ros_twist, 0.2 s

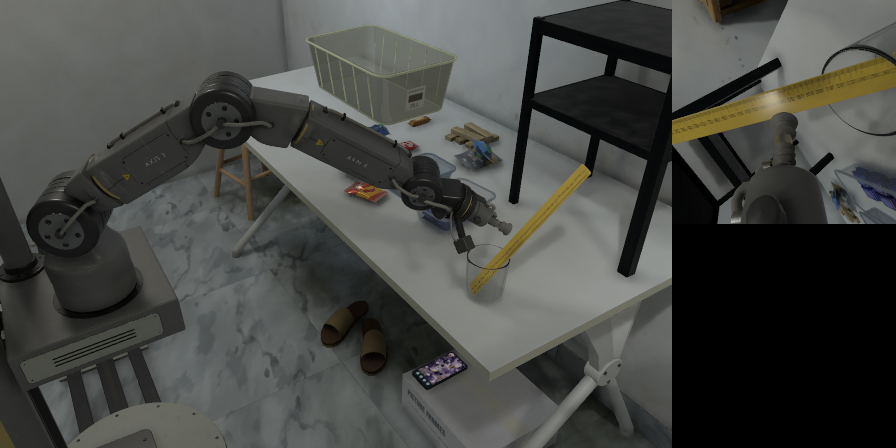R 746 -338 149, 75 -37 -56, -46 32 -83, 40. Base. Camera 61 -972 762, 39 74 -55, 87 -49 -5

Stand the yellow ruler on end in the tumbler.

twist: {linear: {x: -0.094, y: 0.046, z: 0.122}, angular: {x: 0.17, y: 0.38, z: 0.00}}
gripper: {position: 0.040}
cmd_vel: {linear: {x: 0.000, y: 0.000}, angular: {z: 0.00}}
